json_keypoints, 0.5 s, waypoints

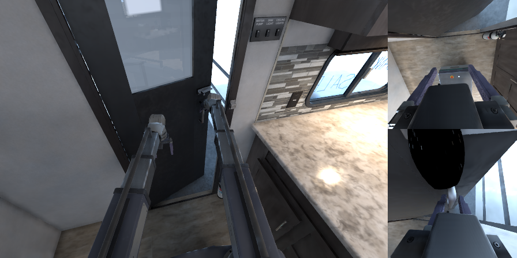R 910 -306 958, 64 3 -77, 5 -100 0, 30. L 637 3 903, 0 0 -100, 0 -100 0, 80. Camera 42 -21 1610, 72 -18 -67, -24 -97 0
{"right": {"points": [833.2, -310.5, 1050.4, 908.8, -281.1, 958.5, 911.4, -331.5, 958.4]}, "left": {"points": [637.3, 3.2, 1023.2, 637.1, -46.7, 903.1, 637.1, 53.3, 903.2]}}

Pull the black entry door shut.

{"right": {"points": [833.4, -310.1, 1051.1, 909.9, -295.8, 959.1, 910.9, -316.2, 959.1]}, "left": {"points": [637.1, 3.7, 1023.5, 637.0, -46.2, 903.4, 637.0, 53.8, 903.5]}}
